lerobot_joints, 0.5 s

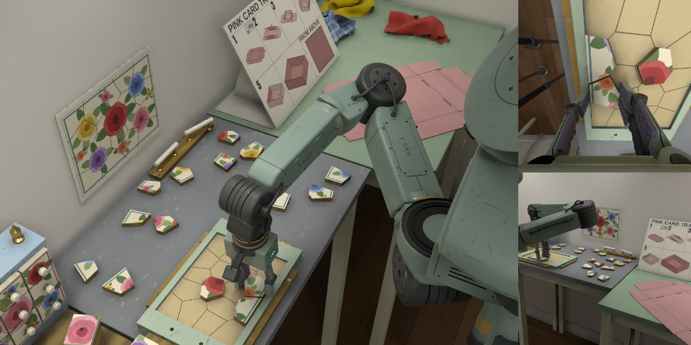R joints 57 108 -79 137 -70 90 -10, 530 59 38, 0 -10 -100, 100 1 0, 47. Torso joints 569. Base. Camera 176 680 976, 36 -65 -67, -88 -48 -1
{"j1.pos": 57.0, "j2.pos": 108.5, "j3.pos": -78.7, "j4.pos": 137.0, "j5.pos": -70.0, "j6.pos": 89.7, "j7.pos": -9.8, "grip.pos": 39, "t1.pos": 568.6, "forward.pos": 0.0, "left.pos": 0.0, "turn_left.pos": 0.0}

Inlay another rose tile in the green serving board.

{"j1.pos": 57.0, "j2.pos": 108.4, "j3.pos": -78.8, "j4.pos": 137.0, "j5.pos": -70.1, "j6.pos": 89.6, "j7.pos": -9.8, "grip.pos": 52, "t1.pos": 568.7, "forward.pos": -0.1, "left.pos": 0.0, "turn_left.pos": 0.0}
